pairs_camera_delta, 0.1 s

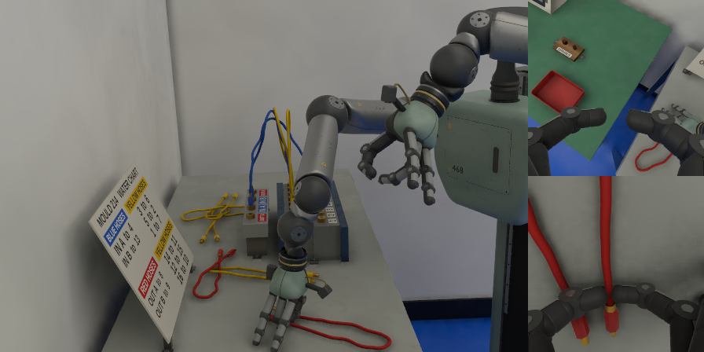R 49 328 1379, -7 95 30, -51 23 -83, 2, tips 0 -17 128, 23 95 135, 0 3 130, -23 90 139. L 180 7 1031, -58 81 -10, -48 -24 84, 17, tips 0 18 129, 23 -102 129, 0 -16 130, -23 -103 129. Base. Camera 726, -5 -95 -30

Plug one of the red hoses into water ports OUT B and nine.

R: position x=+1 y=+4 z=+2 rotation rx=+0.2 ry=+0.0 rz=-0.1 grip=-2 thumb thumb_x=+0 thumb_y=+7 thumb_z=-2 index index_x=+0 index_y=-6 index_z=+4 middle middle_x=+0 middle_y=-7 middle_z=-5 ring ring_x=+0 ring_y=-5 ring_z=+3 | L: position x=-1 y=+0 z=+0 grip=+1 thumb thumb_x=+0 thumb_y=+0 thumb_z=+0 index index_x=+0 index_y=+0 index_z=+0 middle middle_x=+0 middle_y=+0 middle_z=+0 ring ring_x=+0 ring_y=+0 ring_z=+0 | base forward=+0 left=+0 turn_left=+0.0
